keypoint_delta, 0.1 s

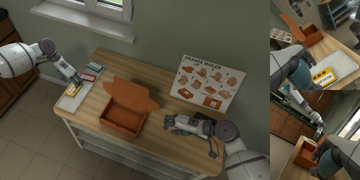R 217 812 340, -32 93 18, -81 -37 46, 20, tips 21 38 153, 30 78 155, 6 78 155. L -339 918 671, 0 100 1, -92 -1 40, 67, tips 21 -14 153, 30 -102 154, 6 -102 154. Base. Camera 1823, 5 82 57, 100 -6 0

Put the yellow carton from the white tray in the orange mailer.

R500500500504502498496499503t500500500i500500500m500500500 L501542499503500498495500502t500500500i500500500m500500500 B500500500
